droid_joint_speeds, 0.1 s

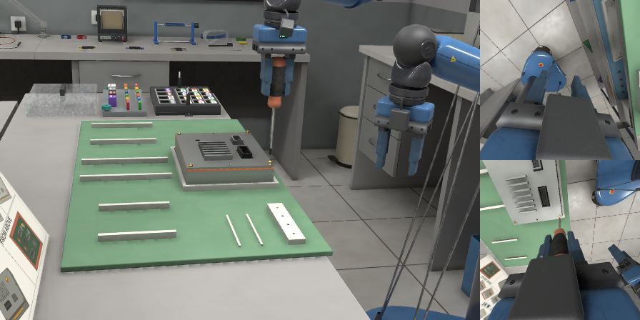R joints -32 50 49 0 -98 120, 602 116 1078, 1 0 -100, -100 -5 -1, 30. L joints 10 -4 112 0 -107 40, 398 271 968, 0 0 -100, 76 -65 1, 50. Torso joints 832. Base. Camera 922 1241 1342, -21 -92 -34, -98 20 5

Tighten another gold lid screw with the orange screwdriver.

[-0.03, -0.12, 0.29, -0.02, -0.15, 0.03, 0.99, 0.02, -0.08, 0.11, 0.01, -0.01, -0.02, 0.47, 0.000, 0.008, 0.000, 0.00]
